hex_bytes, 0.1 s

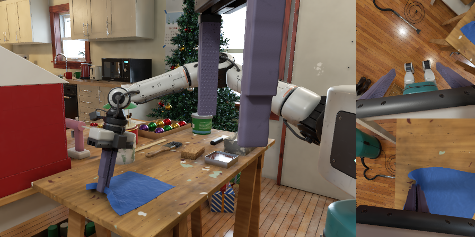R -207 352 705, -17 97 -20, 60 26 76, 3. L 53 56 288, 0 100 0, -18 0 98, 128. Camera 375, 0 20 98, 100 -2 0

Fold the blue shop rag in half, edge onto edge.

7F980B7DE89D808819F95800800800800800800000
